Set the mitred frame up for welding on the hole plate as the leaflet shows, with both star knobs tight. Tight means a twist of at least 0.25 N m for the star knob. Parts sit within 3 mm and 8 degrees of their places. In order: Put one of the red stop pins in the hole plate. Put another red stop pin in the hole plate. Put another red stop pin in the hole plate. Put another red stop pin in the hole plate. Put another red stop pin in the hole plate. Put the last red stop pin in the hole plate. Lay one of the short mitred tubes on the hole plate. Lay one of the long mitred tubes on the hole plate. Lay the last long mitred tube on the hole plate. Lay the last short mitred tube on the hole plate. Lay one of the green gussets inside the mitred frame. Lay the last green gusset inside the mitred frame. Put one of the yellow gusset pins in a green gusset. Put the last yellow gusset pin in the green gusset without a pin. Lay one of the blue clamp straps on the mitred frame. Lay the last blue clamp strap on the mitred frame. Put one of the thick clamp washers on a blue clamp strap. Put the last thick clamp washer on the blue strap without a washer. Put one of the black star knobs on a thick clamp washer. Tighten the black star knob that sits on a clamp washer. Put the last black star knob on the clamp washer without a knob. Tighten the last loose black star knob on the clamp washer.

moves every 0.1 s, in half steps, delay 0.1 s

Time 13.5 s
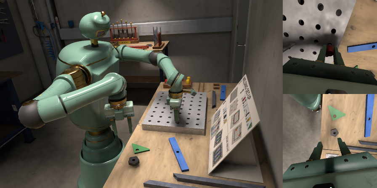C525 R469630438501600500600499508050e403583408 L532653492500600500473500404023e515590562

L500516500
L500500500
hold
hold
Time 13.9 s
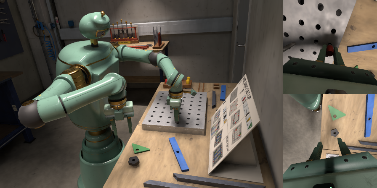C525 R469630438500600500600500508050e403583408 L532653492500600500473500404023e514590561

hold
hold
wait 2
L496500501
L496502501
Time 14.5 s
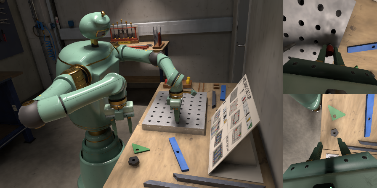C525 R469630438500600500600500508050e403583408 L532653492500600500473500404023e515590562

L498504500
hold
L496504501
hold
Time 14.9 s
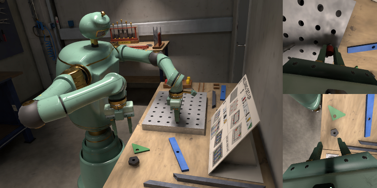C525 R469630438500600500600500508050e403583408 L532653492501600500473500404023e514590562

L496504501
hold
L494504501
hold
L496504503
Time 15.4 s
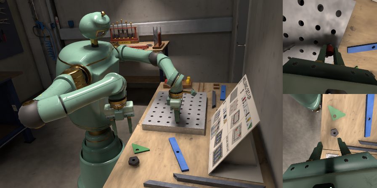C525 R469630438500600500600500508050e403583408 L532653492501600500473500404023e515590562

hold
L498506502
L498504500
hold
L496502499
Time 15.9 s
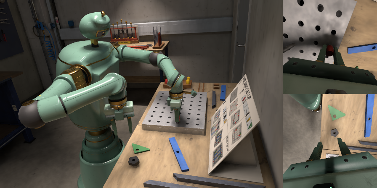C525 R469630438500600500600500508050e403583408 L533654492500600500473501404023e514590562

L496502501
L498502500
L498504500
hold
